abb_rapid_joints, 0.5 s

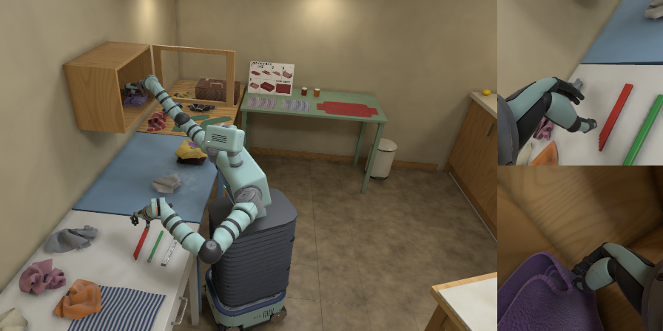R joints 88 89 2 34 63 -78 2, 499 -794 412, 35 -38 -86, 74 -45 50, 1, tips 6 28 104, 18 40 105, 4 45 107. L joints 80 60 -48 110 95 -71 39, 561 82 142, 9 -11 -99, -66 74 -14, 42, tips 13 -12 105, 18 -67 105, 4 -67 105. Torso joints 150. Base. Camera 610 1334 1227, -34 -77 -54, -93 37 5
T_ROB_R: MoveAbsJ [88.1,88.9,1.8,33.8,63.4,-77.9,2.3], vmax, fine, tool0;
T_ROB_R: g_MoveTo 1.5;
T_ROB_R: Set_thumb [5.6,28.4,103.9];
T_ROB_R: Set_index [18.2,39.6,104.6];
T_ROB_R: Set_middle [4.4,45.3,107.4];
T_ROB_L: MoveAbsJ [80.3,60.1,-48.5,109.7,94.6,-71.0,38.7], vmax, fine, tool0;
T_ROB_L: g_MoveTo 42.0;
T_ROB_L: Set_thumb [12.9,-12.1,104.6];
T_ROB_L: Set_index [17.6,-66.7,105.1];
T_ROB_L: Set_middle [3.6,-66.8,105.2];
Set_torso [149.6];
Set_base [0.0,0.0,0.0];

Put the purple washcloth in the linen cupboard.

T_ROB_R: MoveAbsJ [89.9,87.6,-2.9,35.3,55.3,-78.7,13.1], vmax, fine, tool0;
T_ROB_R: g_MoveTo 0.6;
T_ROB_R: Set_thumb [14.6,49.4,96.6];
T_ROB_R: Set_index [16.1,28.8,99.4];
T_ROB_R: Set_middle [4.2,34.3,101.6];
T_ROB_L: g_MoveTo 42.2;
T_ROB_L: Set_thumb [12.8,-12.2,104.6];
T_ROB_L: Set_index [17.7,-66.9,105.2];
T_ROB_L: Set_middle [3.4,-67.3,105.4];
Set_base [0.0,0.1,0.0];
